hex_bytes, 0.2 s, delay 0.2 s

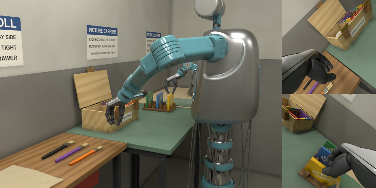R 210 332 1880, -8 99 -12, -93 -3 36, 17, tips 15 31 125, 21 63 125, 4 63 126. L -115 354 1201, -5 100 4, 79 7 -60, 16, tips 15 -31 124, 21 -63 125, 4 -63 126. Base. Camera 465, 0 18 98, 100 -1 0

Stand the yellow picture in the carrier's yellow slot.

7F87FF836800800800D31800800800800800800800800800800800800800800800D3D800800800800800800800800800800800800
